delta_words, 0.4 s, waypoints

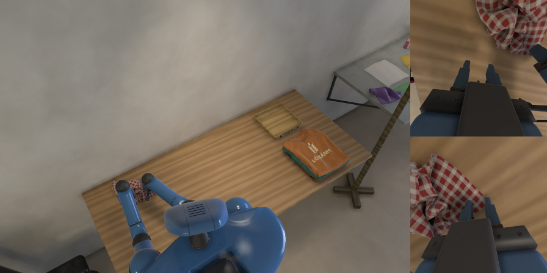R -393 1908 1151, -4 97 24, 100 2 8, 28. L -514 1835 1023, -5 99 9, 85 0 53, 37. Base. Camera 2741, -2 77 64, 100 3 0

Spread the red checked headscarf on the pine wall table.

R left 4 down 9 away 4 cw 7 open 1 L right 0
